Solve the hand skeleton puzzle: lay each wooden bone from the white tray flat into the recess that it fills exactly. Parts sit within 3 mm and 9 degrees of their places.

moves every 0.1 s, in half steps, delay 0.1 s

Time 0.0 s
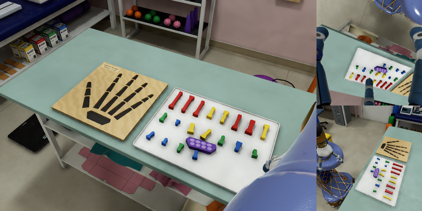C545 R553613301501600500417501556142t500418647i571541647m429541647e498534243

hold
B502503501
B506510502
B512520504
B519530506
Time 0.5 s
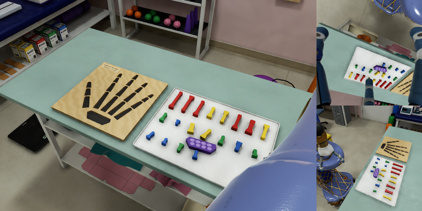C545 R552613303500600500417500555142t500418647i571541647m429541647e497534245

B525539508
B528545510
B531551511
B534555512
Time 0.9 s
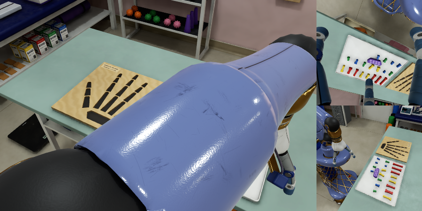C545 R541613324501600500415500553142t500418647i571541647m429541647e489534262

B536557512
B534555512
B532553512
B530549511
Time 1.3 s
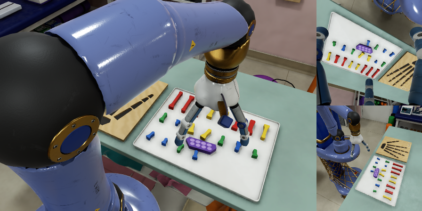C545 R527613352501600500413501550142t500418647i571541647m429541647e477534287

B526542509
B521534507
B516525505
B510515503
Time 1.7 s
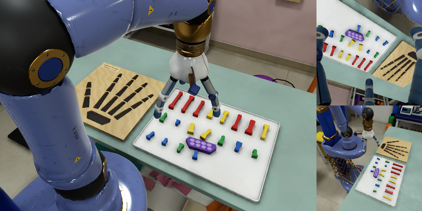C545 R516613371501600500412501548142t500418647i571541647m429541647e467534307

hold
hold
hold
hold
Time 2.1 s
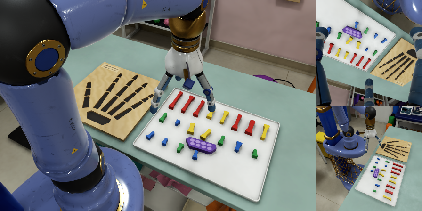C545 R514613373501600500412501548142t500418647i571541647m429541647e465534311

R502506502500508500500t500502500i499499500m501499500
R508518499500520500500t500507500i494497500m506497500
R514542499500536500500t500512500i490494500m510494500
R520568501500548500500t500511500i490495500m510495500
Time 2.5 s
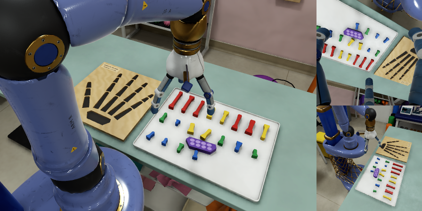C545 R515615374500600500417500556139t500423647i567539647m433539647e465533312

R526594502500562500500t500509500i491495500m509495500
R530612504502574500500t500506500i491495500m509495500
R532622502502580498500t500505500i491494500m509494500
R532620502500578498500t500505500i491495500m509495500
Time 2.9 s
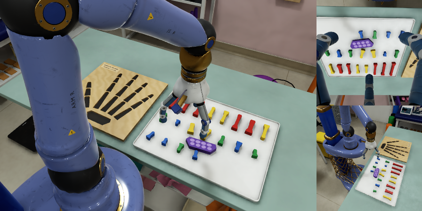C545 R521636374499600500452500588113t500435647i555532647m445532647e464532329

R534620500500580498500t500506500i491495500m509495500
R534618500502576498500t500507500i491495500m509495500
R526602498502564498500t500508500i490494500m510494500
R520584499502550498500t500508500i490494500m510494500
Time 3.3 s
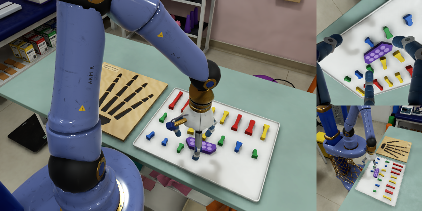C545 R527662374500600499506501600092t500442647i545526647m455526647e471540358

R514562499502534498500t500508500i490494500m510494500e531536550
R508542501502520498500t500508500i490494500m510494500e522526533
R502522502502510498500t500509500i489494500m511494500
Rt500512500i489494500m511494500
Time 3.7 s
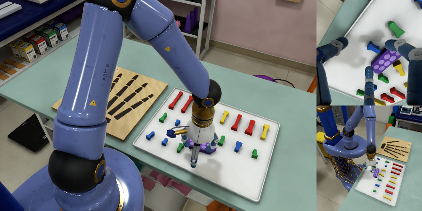C545 R530674374500600500528500596067t500452647i533519647m467519647e478548370

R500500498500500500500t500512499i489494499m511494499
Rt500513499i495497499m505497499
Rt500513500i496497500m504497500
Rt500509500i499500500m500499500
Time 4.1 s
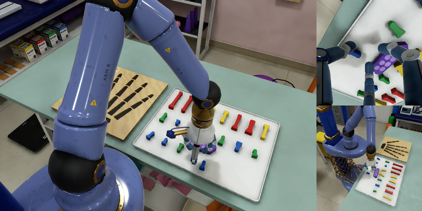C545 R530674374500600500529500596041t500467646i523513646m477513646e479548371

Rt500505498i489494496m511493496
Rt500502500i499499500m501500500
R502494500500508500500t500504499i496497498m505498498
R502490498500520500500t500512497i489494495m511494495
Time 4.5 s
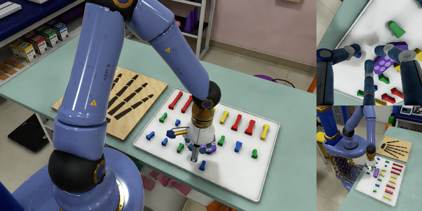C545 R530674374500600500529500596028t500474646i517510645m482510645e479548371

R502490496500536500500t500501501i503502501m497502501
R503492492500554500500
R505496490500570500500
R507500487500582500500
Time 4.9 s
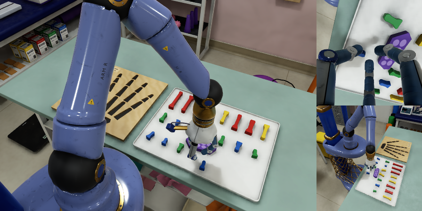C545 R531672373501600500552500585025t500478646i517510645m483510645e477548371

R507502485500588500500e490518529
R507502485500588500500e490522531
R507500487500588500500e492520529
R507500485500588500500e494522528
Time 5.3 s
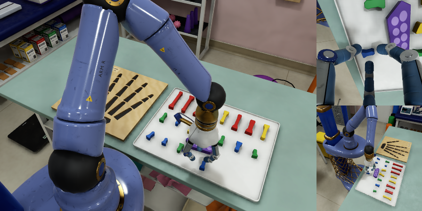C545 R532672370500600500595500530032t500476647i521512646m479512646e475551377

R505502486500586500500e494522528
R505504486500588500500e496524526
R507502487500586500500e496524526
R507502487500582500500e498526526
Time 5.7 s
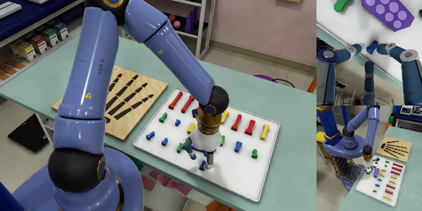C545 R533673367500600500594500467032t500476647i521512646m479512646e474556383

R505504488500572500500
R503508490500558500500
R504510494500540500500
R502512496500524500500
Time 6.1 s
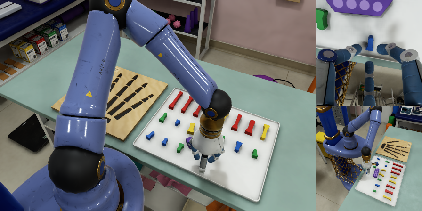C545 R534674365500600500570500429032t500476647i521512646m479512646e474561387

R502508498500512500500
hold
hold
R498510500
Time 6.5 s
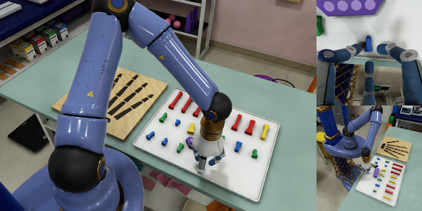C545 R535675364500600500561500421032t500476647i521512646m479512646e475563389

R496518500500502500500
R498520500
R500516500
R500512500
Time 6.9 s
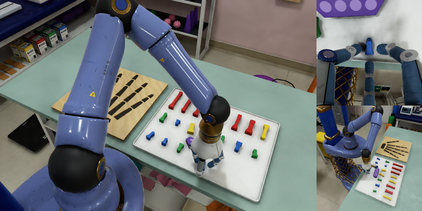C545 R534678364500600500560500420032t500476647i521512646m479512646e477564389

R500508500
R500504500
hold
hold
Rm498501501
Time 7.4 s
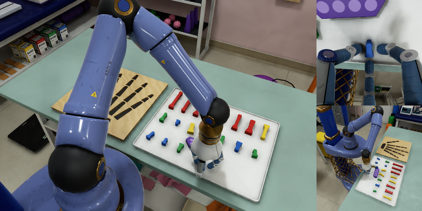C545 R534680364500600500560500420031t500476647i521512646m480511646e478565390

Rt500503500i498499500m500500501
Rt500506500i496498500m502498501
hold
Rt500506500i496498501m503498501
Rt500506500i496498500m504498500
Rt500506500i496497500m504498500
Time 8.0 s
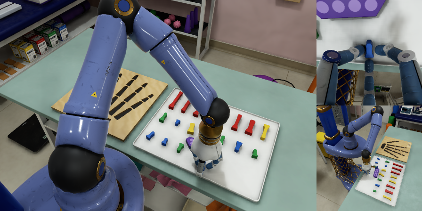C545 R534680364500600500560500420024t500481647i517510646m482510646e478565390

Rt500506500i495497500m505497500
Rt500506500i496497500m504498500
Rt500501500i499500500m504498500
Rt500500499m505497500
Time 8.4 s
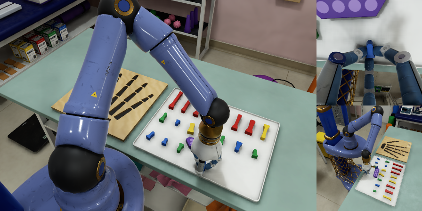C545 R534680364500600500560500420012t500488647i513508647m488507647e478565390

Rt500502499i498498499m501499500
Rt500506498i494496497m503498498
Rm502499498
hold
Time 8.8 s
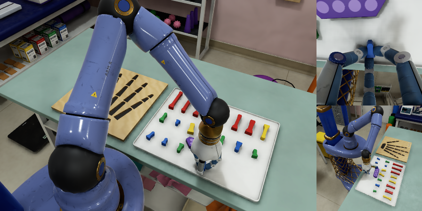C545 R534680364500600500560500420010t500489647i513508647m489506647e478565390

Ri495495498m503498498
R500496500
R500482500
R498468502e478488496
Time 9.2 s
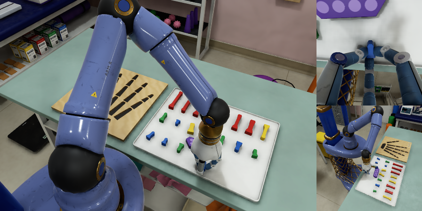C545 R534680364500600500560500420010t500490647i513509647m489506647e478565390

R495462510
R488466525500502500500
R475474548500504500500
R465480569500504500500
